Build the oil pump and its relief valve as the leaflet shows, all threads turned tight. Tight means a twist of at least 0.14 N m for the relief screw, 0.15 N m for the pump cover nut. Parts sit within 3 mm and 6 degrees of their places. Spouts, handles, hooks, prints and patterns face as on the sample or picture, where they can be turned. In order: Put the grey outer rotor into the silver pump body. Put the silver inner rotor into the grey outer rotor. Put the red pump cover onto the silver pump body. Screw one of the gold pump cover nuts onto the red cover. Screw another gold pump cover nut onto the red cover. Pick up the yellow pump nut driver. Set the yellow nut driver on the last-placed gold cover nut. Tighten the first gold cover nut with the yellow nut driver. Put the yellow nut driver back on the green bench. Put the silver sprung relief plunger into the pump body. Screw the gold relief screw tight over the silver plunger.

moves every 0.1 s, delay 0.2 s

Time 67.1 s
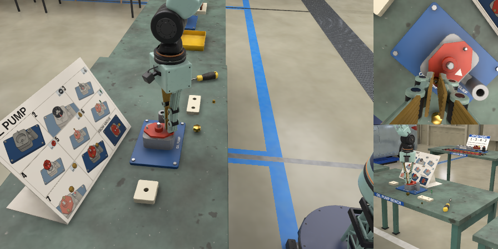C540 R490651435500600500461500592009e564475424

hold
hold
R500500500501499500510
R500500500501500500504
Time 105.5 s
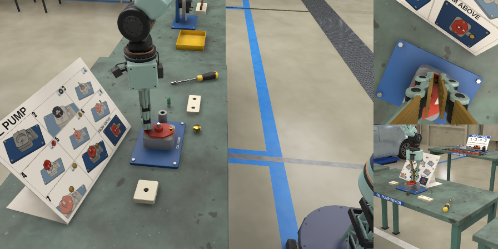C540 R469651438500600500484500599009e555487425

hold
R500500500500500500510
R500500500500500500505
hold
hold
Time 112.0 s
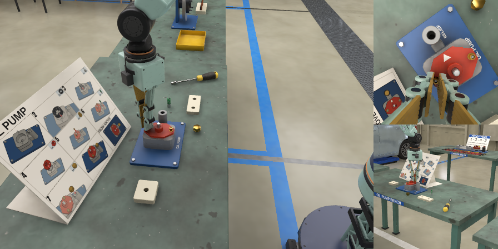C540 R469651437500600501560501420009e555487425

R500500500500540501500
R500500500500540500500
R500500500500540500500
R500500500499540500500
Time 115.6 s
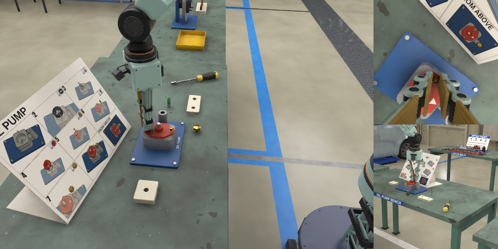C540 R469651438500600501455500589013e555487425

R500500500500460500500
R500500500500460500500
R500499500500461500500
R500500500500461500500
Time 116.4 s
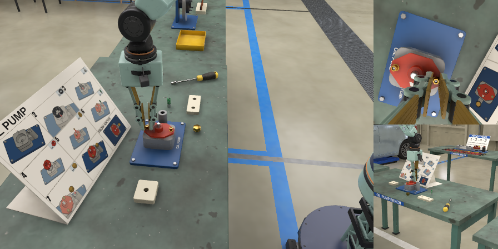C540 R469651438500600500400500495013e555487425

R500500500500461500500
R500500500500461500500
R500500500500461500500
R500500500500461500500
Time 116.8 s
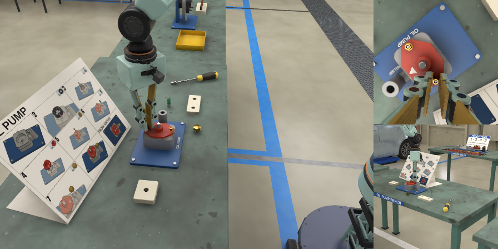C540 R469651437500600500426500433013e555487425

R500500500500461500500
R500500500500461500500
R500500500500461499500
R500500500500461499500
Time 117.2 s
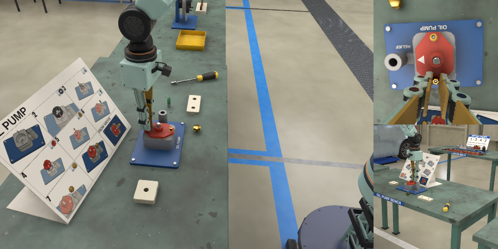C540 R469651438500600500477500403013e555487425

R500500500500461500500
R500500500500461500500
R500500500500461500500
R500500500500461500500
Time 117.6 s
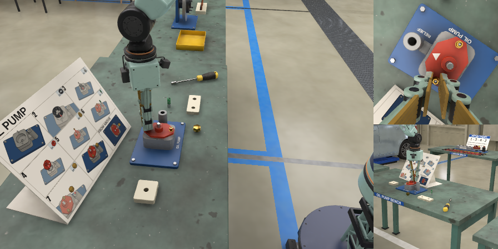C540 R469651438500600500537500407013e555487425

R500500500500461500500
R499500500500461500500
R500500500500469500500
R500500500500484500500
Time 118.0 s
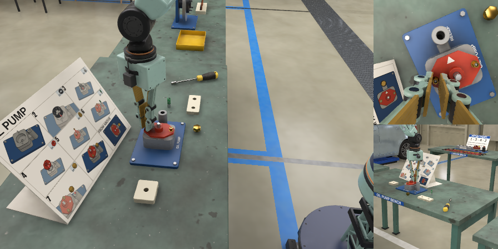C540 R469651437500600500583500445013e555487425

hold
hold
hold
R500500500500500500487
hold
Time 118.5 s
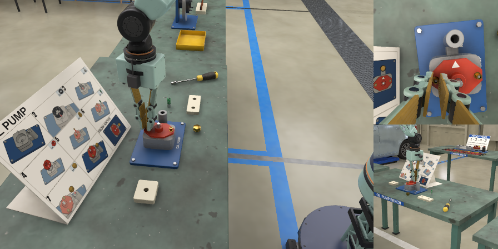C540 R469651437500600500593500464013e555487425

hold
hold
R500500500500508500500
R500500500500524500500
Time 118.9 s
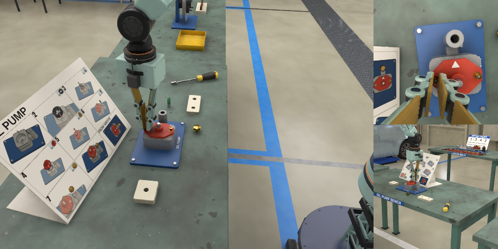C540 R469651437500600500593500464009e555487425

R500500501500535501500
R500500500500539501500
R500500500500539500500
R500500500500539499500
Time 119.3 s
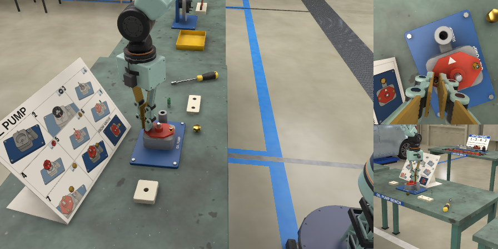C540 R469651437500600500582500443009e555487425

R500500500500538500500
R500500500500538501500
R500500500500539501500
R500500500500539500500
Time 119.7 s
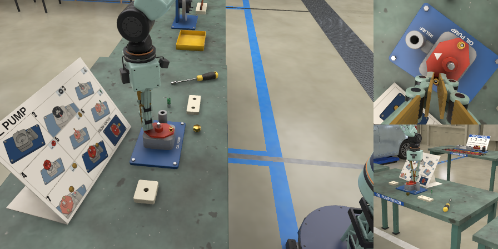C540 R469651438500600501528500404009e555487425

R500500500500539500500
R500500500499539500500
R500500500499538500500
R500500500500539500500
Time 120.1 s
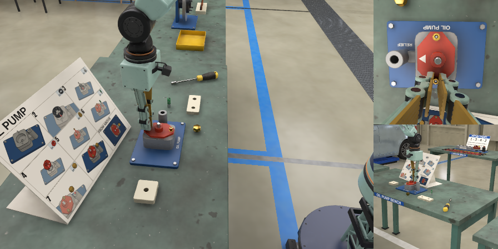C540 R469651438500600501468501405009e555487425

R500500500500539500500
R500500500500538500500
R500500500500539501500
R500500500500539501500
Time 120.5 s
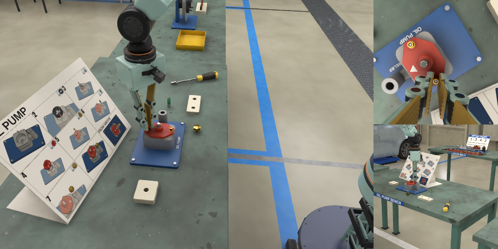C540 R469651438500600501420500440009e555487425

R500500500500538500500
R500500500499539500500
R500500500500539500500
R500500500500539500500
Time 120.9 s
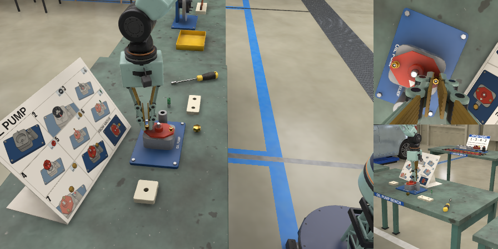C540 R469651438499600501401500488009e555487425

R500500500500539500500
R500500500500539501500
R500500500500538501500
R500500500500538500500
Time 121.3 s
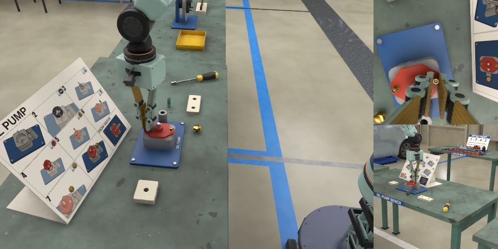C540 R469651438500600500416500553009e555487425

R500500500500531500500
R500500500500516500500
hold
hold
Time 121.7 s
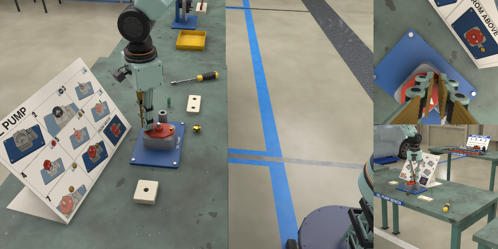C540 R469651438500600501456500590009e555487425

R500500500500499500540
R500500500500500500540
R500500500500500500540
hold
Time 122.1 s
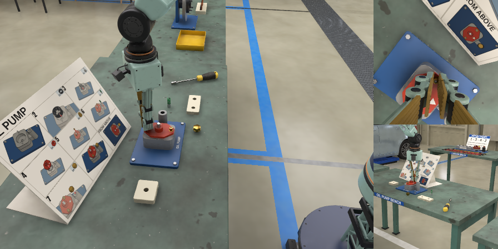C540 R469651438500600500459500591009e555487425

hold
hold
R500499500
R500492500
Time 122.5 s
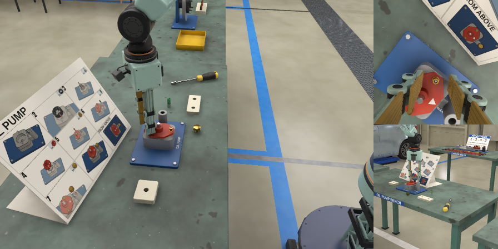C540 R469651438500600500459500591050e555487425

R500483502
R500472511
R501466522501500498500
R502472537502500495500
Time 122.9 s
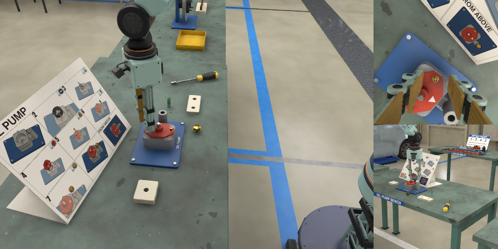C540 R469648438500600501459499591050e557485425

R503487550503500492500
R509500558504501490500
R516503557504501489500
R522504555505501489500
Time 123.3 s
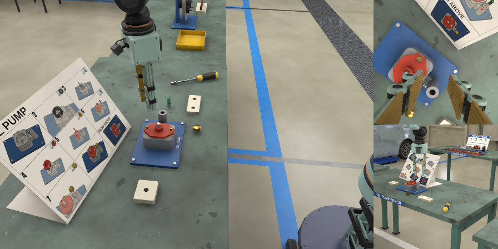C540 R470636450504600503459499591050e559483432

R527507554506500489500
R530508551507500489500
R532508550507500488500
R532508550507500488500
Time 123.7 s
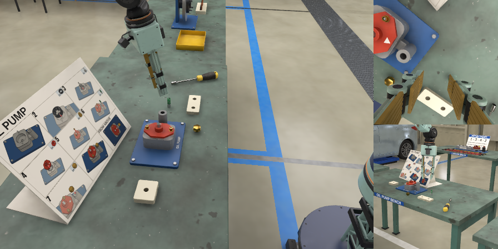C540 R480638477521597508460502592050e557491444

R533507551507500488500
R534507550506500488500
R533508550506500488500
R533508550507500488500
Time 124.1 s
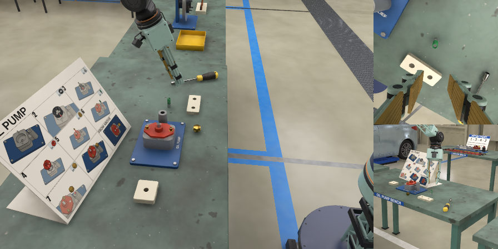C540 R494641499537592514461501592050e556497454

R533508549507500488500
R533507549507500488500
R533508549507500488500
R532509548506500489500
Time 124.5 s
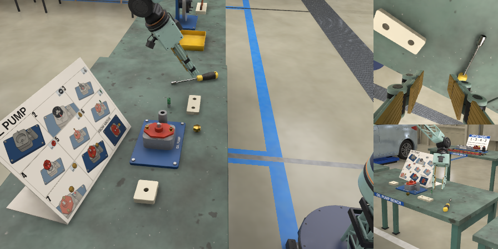C540 R509643521551584520462501592050e555506465

R531510547505499491500
R527512540504499493500
R521513531504499496500
R513513520503499498500
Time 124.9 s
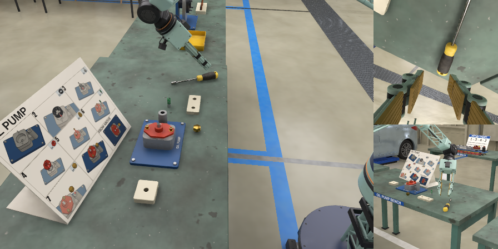C540 R524647542563574524463501593050e555516476

R507512510
R503508504
hold
hold
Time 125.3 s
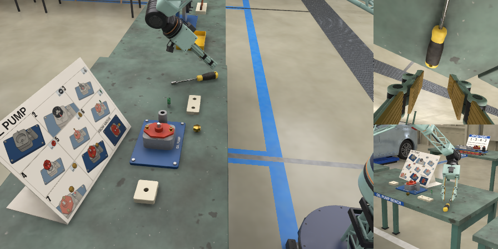C540 R530651551565571526463501593050e556521482

hold
R499498500497498500500
R499496500493496501500
R500496499485493503500
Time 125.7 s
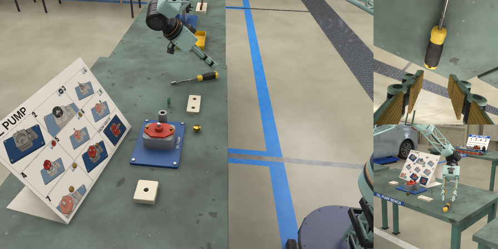C540 R531653551565571527462500593050e556521482

R500498499478490504500
R500499499474487506500
R500500500472484508500
R500499499472482510500
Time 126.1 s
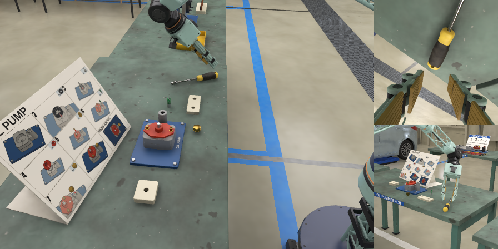C540 R530651551561577519452517586050e560517485

R500499499473482511500
R500499499475481513500
R499499500476481515500
R500499499478481516500
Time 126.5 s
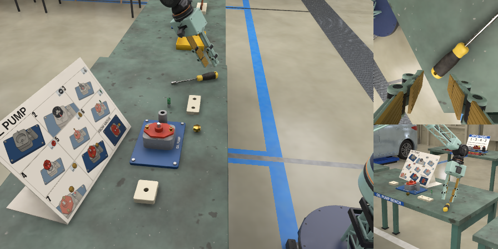C540 R530651551549587502431537562050e569510493

R499501499480480517500
R500499498482480518500
R500499499483481519500
R499499499485481520500
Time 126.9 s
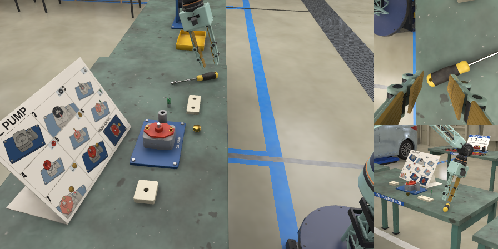C540 R530651550529594482408533520050e578505501

R499500499487481521500
R500500499489481522500
R500500499491481522500
R499499499493482522500
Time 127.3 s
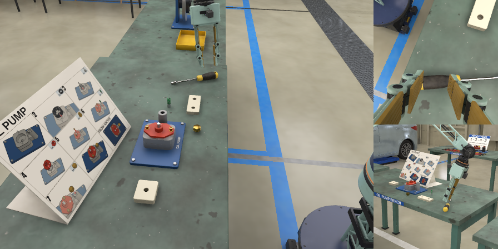C540 R529651549510594468401505486050e588501508

R500499498495483522500
R500500499497483523500
R500501499499484523500
R500501499500484523500
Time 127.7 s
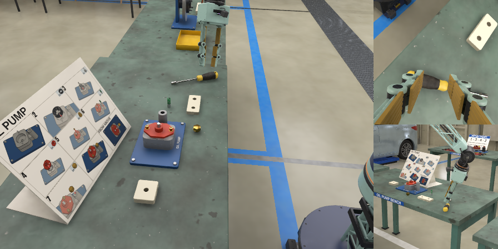C540 R529650549492591460411476462050e596498514

R500500499502485522500
R499500499504486521500
R500500499506486521500
R500500500508486521500
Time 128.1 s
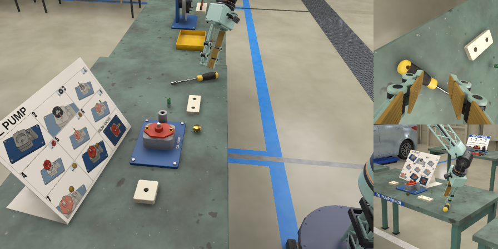C540 R529651548471585456440448439050e604496518

R500500499509487520500
R500501499510488518500
R500501499512488517500
R500501499514488517500
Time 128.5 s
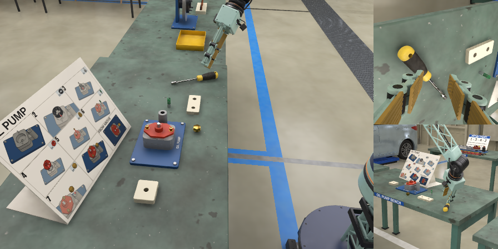C540 R529651548455579458473443423050e610494521

R500501500515488516500
R500501500516488514500
R500501500517489513500
R500500500517489512500
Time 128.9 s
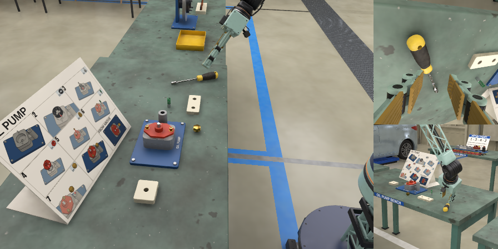C540 R529651548443574465501457409050e613492521

R500501500517489510500
R500501499515491507500
R500502499512493505500
R500502500508495503500
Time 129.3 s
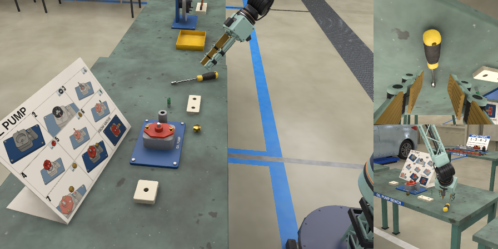C540 R529652548435571473523485404050e615489521

R500503500505497502500
hold
hold
hold
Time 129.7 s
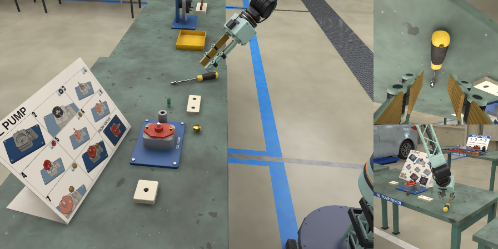C540 R529652548433571478531499405050e615489520

R499504500
R499509500
R499516500
R500521500
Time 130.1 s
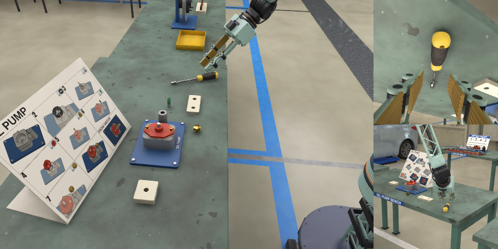C540 R528654548433571478531500405050e615489520

R500522500
R500518500500501500500
R500513500
R500508500
